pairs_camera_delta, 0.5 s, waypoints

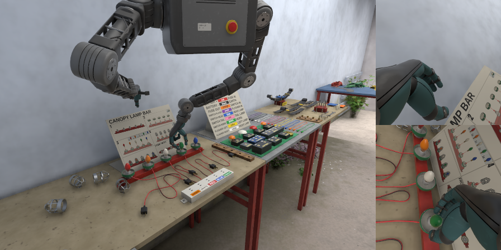R -36 111 1237, 37 87 32, -93 37 6, 35, tips 15 22 124, 24 72 125, 6 71 125, -10 40 66. L -268 -127 1185, -5 59 80, 11 80 -59, 42, tips 15 -18 124, 24 -75 125, 6 -75 126, -10 -40 66. Base. Camera 588, -2 -95 -32

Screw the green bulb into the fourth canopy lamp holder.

R: position x=-1 y=-1 z=-4 rotation rx=-1.7 ry=-60.2 rz=-20.2 grip=+1 thumb thumb_x=+0 thumb_y=+0 thumb_z=+0 index index_x=+0 index_y=+1 index_z=+0 middle middle_x=+0 middle_y=+0 middle_z=+0 ring ring_x=+0 ring_y=+0 ring_z=+0 | L: position x=+0 y=+0 z=+0 grip=+1 thumb thumb_x=+0 thumb_y=+1 thumb_z=+0 index index_x=+0 index_y=+0 index_z=+0 middle middle_x=+0 middle_y=+0 middle_z=+0 ring ring_x=+0 ring_y=+0 ring_z=-1 | base forward=+0 left=+0 turn_left=+0.0
